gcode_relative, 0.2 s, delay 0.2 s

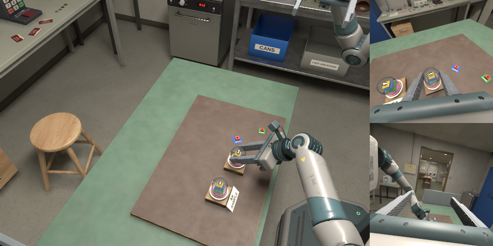R 429 -122 510, 13 99 -7, 99 -12 4, 128. L 563 110 91, 71 -19 -68, -26 -97 0, 52. Camera 517 749 947, 24 -62 -74, -94 -33 -2

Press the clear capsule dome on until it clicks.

T2 G91 G1 X0.0 Y0.0 Z0.0 A0.0 B0.0 C0.0 S44.9
